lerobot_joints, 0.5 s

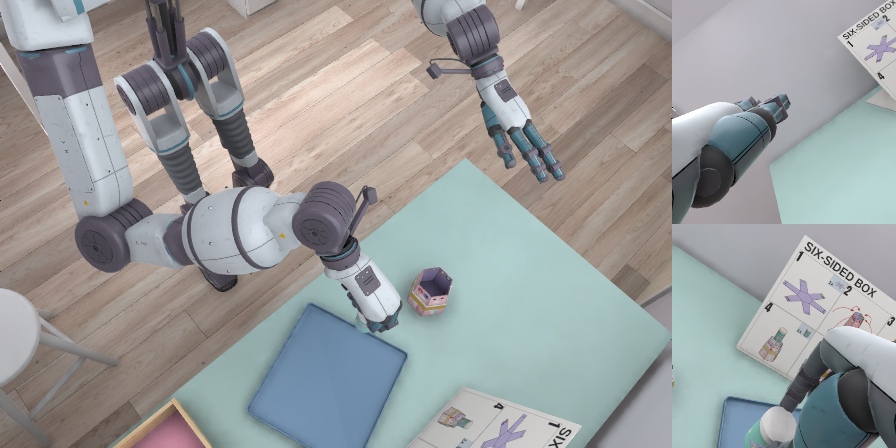R joints 39 19 -30 108 11 -94 35, 691 -98 985, -1 -1 -100, 100 -5 -1, 19, tips 22 32 153, 23 85 155, 9 56 79. L joints 17 54 -14 122 31 -56 32, 638 329 1026, 33 -4 -94, -93 13 -33, 35, tips 72 -128 92, 38 -177 119, 6 -190 126. Torso joints 562. Base. Camera 853 -400 1932, -31 35 -88, 68 73 6
{"right_j1.pos": 38.6, "right_j2.pos": 18.6, "right_j3.pos": -29.8, "right_j4.pos": 108.2, "right_j5.pos": 11.1, "right_j6.pos": -94.2, "right_j7.pos": 34.8, "right_grip.pos": 16, "right_thumb_x.pos": 21.7, "right_thumb_y.pos": 31.6, "right_thumb_z.pos": 153.2, "right_index_x.pos": 22.6, "right_index_y.pos": 85.4, "right_index_z.pos": 154.7, "right_middle_x.pos": 8.7, "right_middle_y.pos": 56.0, "right_middle_z.pos": 78.6, "left_j1.pos": 17.2, "left_j2.pos": 54.0, "left_j3.pos": -13.6, "left_j4.pos": 121.9, "left_j5.pos": 30.5, "left_j6.pos": -55.6, "left_j7.pos": 31.5, "left_grip.pos": 30, "left_thumb_x.pos": 72.1, "left_thumb_y.pos": -127.7, "left_thumb_z.pos": 92.0, "left_index_x.pos": 37.8, "left_index_y.pos": -177.1, "left_index_z.pos": 119.0, "left_middle_x.pos": 5.9, "left_middle_y.pos": -190.0, "left_middle_z.pos": 125.8, "t1.pos": 562.0, "forward.pos": 0.0, "left.pos": 0.0, "turn_left.pos": 0.0}

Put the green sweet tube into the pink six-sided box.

{"right_j1.pos": 45.7, "right_j2.pos": 11.8, "right_j3.pos": -40.9, "right_j4.pos": 100.4, "right_j5.pos": 7.9, "right_j6.pos": -94.3, "right_j7.pos": 43.5, "right_grip.pos": 3, "right_thumb_x.pos": 22.4, "right_thumb_y.pos": 37.5, "right_thumb_z.pos": 151.9, "right_index_x.pos": 23.5, "right_index_y.pos": 79.4, "right_index_z.pos": 153.5, "right_middle_x.pos": 8.8, "right_middle_y.pos": 56.1, "right_middle_z.pos": 78.5, "left_j1.pos": 17.2, "left_j2.pos": 53.9, "left_j3.pos": -13.7, "left_j4.pos": 121.8, "left_j5.pos": 30.6, "left_j6.pos": -55.5, "left_j7.pos": 31.5, "left_grip.pos": 30, "left_thumb_x.pos": 72.0, "left_thumb_y.pos": -127.7, "left_thumb_z.pos": 92.1, "left_index_x.pos": 37.8, "left_index_y.pos": -177.2, "left_index_z.pos": 119.0, "left_middle_x.pos": 5.9, "left_middle_y.pos": -189.9, "left_middle_z.pos": 125.8, "t1.pos": 562.2, "forward.pos": 0.0, "left.pos": 0.0, "turn_left.pos": 0.0}
